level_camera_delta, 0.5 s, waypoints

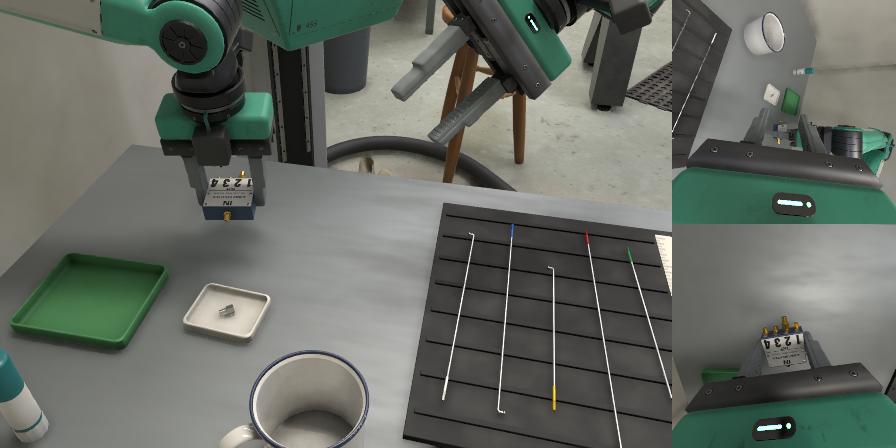R -126 386 534, 0 99 12, 100 0 -2, 54. L 74 241 452, -73 57 -38, -63 -77 6, 45. Camera 447, -1 63 78, 100 2 0

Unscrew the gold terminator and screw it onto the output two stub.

R494536510487471499490 L500500500
